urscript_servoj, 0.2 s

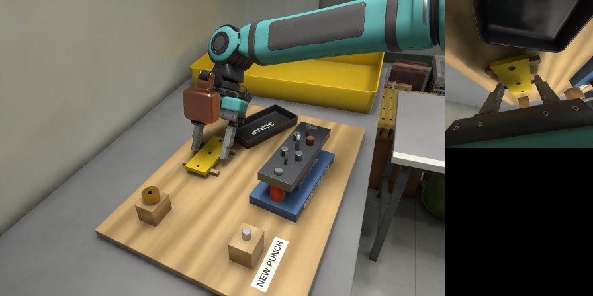R joints 2 23 84 35 80 -105, 866 96 47, -4 57 -82, -100 -7 0, 64. Camera 511 548 480, 46 -65 -60, -84 -54 -6
servoj([0.0384, 0.3999, 1.4633, 0.6169, 1.3895, -1.8286])
rq_move(107)

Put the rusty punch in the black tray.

servoj([0.0336, 0.3627, 1.4636, 0.5966, 1.3676, -1.7333])
